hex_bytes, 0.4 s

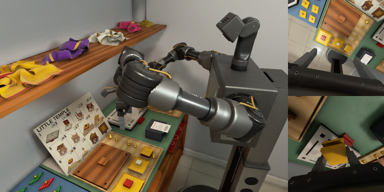R -13 782 1195, -32 93 -19, 49 0 -87, 53. L -80 530 698, 0 100 0, 19 0 98, 110. Base. Camera 884, 0 51 86, 100 0 0

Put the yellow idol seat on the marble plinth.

58C68F9C96AB7FB49A9A4800800800800800800000800800800
